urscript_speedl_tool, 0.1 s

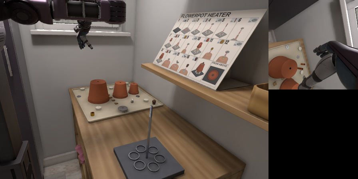R -282 142 1015, 32 92 24, -77 10 63, 81, tips 13 -10 103, 18 89 104, 3 90 105, -11 90 102, -24 88 86. Base. Camera 1319, 2 37 93, 100 -5 0

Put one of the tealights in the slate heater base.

speedl(in_tool([0.111, 0.170, 0.151, -0.26, -0.03, -0.08]), a=5)
rq_move(0)
set_thumb([0.000, 0.000, 0.000])
set_index([0.000, 0.000, 0.000])
set_middle([0.000, 0.000, 0.000])
set_ring([0.000, 0.000, 0.000])
set_little([0.000, 0.000, 0.000])
set_base([0.000, 0.000, 0.00])
